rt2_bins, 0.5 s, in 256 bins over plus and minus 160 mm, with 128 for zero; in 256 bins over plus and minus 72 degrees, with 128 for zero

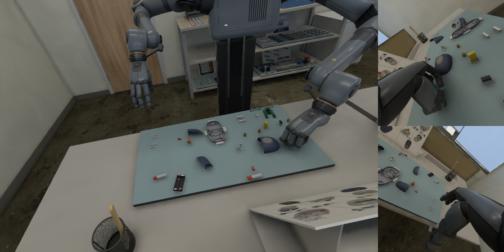R 350 -414 903, 0 0 -100, 100 0 0, 96, tips 17 -13 122, 29 106 123, 6 107 125, -18 107 121. L 534 98 764, 2 -5 -100, -47 88 -5, 0, tips 17 -33 107, 25 -56 108, 6 -44 72, -13 -40 64. Base. Camera 992 -180 1259, -77 -11 -63, -3 99 -14

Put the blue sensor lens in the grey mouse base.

0 128 128 128 128 128 128 0 128 128 128 128 128 128 128 128 128 128 128 128 122 112 150 128 128 114 255 128 128 128 128 128 128 128 128 124 128 127 124 128 128 128
